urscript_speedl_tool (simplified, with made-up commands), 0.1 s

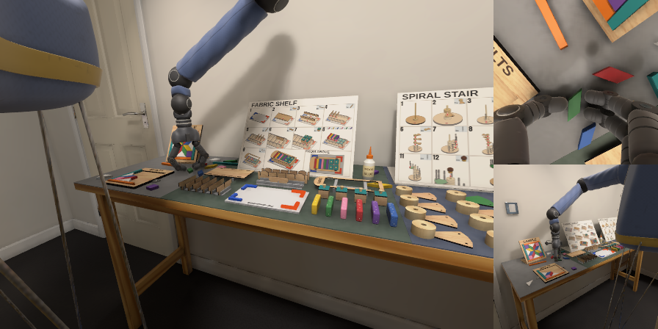R -250 247 885, 1 100 1, 90 -1 44, 25, tips 0 -24 159, 15 23 160, -15 23 161. Camera 254, -1 26 97, 100 5 0

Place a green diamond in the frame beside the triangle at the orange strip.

speedl(in_tool([-0.003, -0.005, 0.004, 0.00, 0.00, 0.00]), a=5)
rq_move(233)
set_thumb([0.000, 0.000, 0.000])
set_index([0.000, 0.000, 0.000])
set_middle([0.000, 0.000, 0.000])
